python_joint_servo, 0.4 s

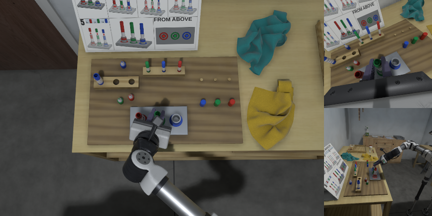R joints 82 96 -88 129 -131 70 73, 757 -156 126, 73 -22 -65, -28 -96 0, 19. Torso joints 542. Base. Camera 573 -183 1001, 23 1 -97, -3 -100 -2
arm.servo_j([1.427, 1.668, -1.530, 2.255, -2.283, 1.213, 1.280])
arm.gripper.move(0.019)
torso.move(0.542)
base.move(0.000, 0.000, 0.000)

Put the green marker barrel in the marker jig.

arm.servo_j([1.423, 1.639, -1.572, 2.260, -2.339, 1.209, 1.297])
arm.gripper.move(0.000)
